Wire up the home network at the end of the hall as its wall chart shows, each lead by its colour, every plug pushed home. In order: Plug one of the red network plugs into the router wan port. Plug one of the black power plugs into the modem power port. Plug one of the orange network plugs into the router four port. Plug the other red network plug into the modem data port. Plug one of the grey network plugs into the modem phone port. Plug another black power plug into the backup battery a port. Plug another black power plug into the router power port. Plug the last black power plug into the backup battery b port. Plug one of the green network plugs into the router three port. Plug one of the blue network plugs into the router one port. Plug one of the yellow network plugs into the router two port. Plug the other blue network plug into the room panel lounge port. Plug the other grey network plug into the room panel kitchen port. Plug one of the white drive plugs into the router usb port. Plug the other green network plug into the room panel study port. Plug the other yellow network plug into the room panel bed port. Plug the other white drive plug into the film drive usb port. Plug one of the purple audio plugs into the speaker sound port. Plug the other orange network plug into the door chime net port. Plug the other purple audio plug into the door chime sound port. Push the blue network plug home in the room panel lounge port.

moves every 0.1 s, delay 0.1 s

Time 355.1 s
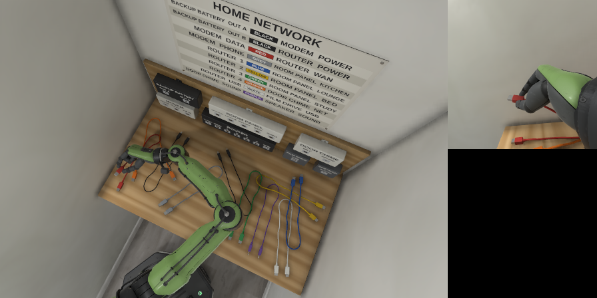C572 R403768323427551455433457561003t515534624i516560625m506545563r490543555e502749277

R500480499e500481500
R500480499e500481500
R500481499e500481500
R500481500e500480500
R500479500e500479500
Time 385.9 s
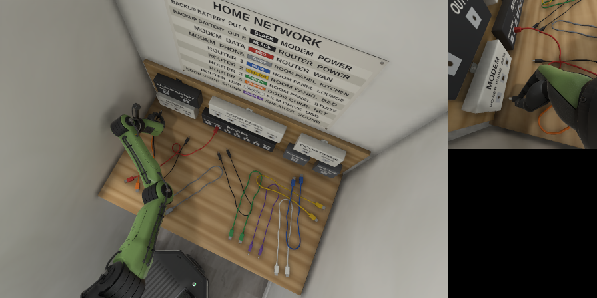C572 R428797388498565576578549460000t518536625i516556626m507545562r490544556e437772298

R504502505t502527488i506473487
Rt500519493i503481492
R500500500t500514495i503485494
hold
R500500501
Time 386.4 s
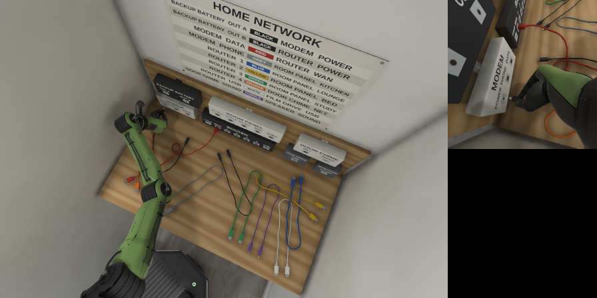C572 R429798390497565576578549461000t518535625i516556626m507545562r490544556e437771299

R502498505497496499500
R503497508495493498500
R502498506497495498500
R501499502
hold
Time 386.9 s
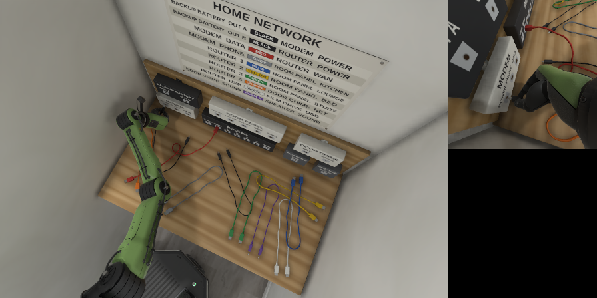C572 R430798393494568573581546463001t518535625i517556626m507545562r490544556e436769300

R500499500500500500500
hold
R500500500499502501500
R500500500499504502500
R500500502
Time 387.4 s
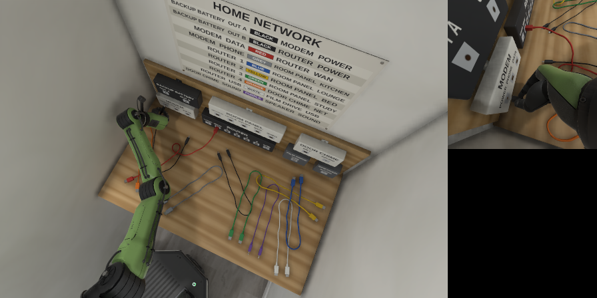C572 R430797393494569572580546462001t518535625i517556626m507545562r490544556e436769300

R501500504500501501500
R502500505500500501500
R502500504
R502500503t501516495i502482493
Rt501519493i503479491
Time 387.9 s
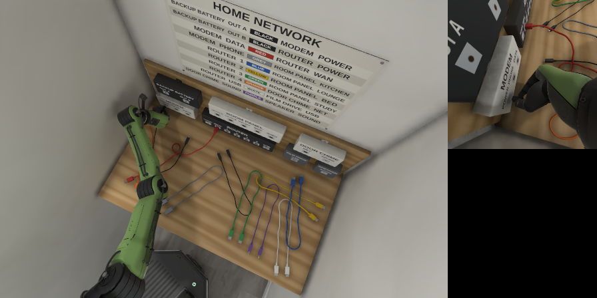C572 R431798394494569572578548461001t517535624i517557626m507545562r490544556e434767302

Rt502522492i504477490
Rt503525490i505475488
Rt504531486i507469483
R501500503t505537481i508463478
R501499504501500501500t505538480i508463477
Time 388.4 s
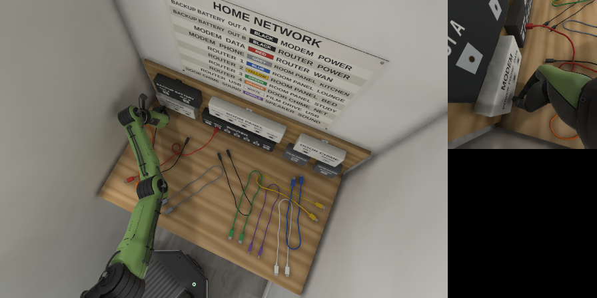C572 R431798395494569572578548461000t517536624i516556626m507545562r490544556e434767302

R501499505i508462477
R501500505i508462477
hold
hold
R501500505501500501500
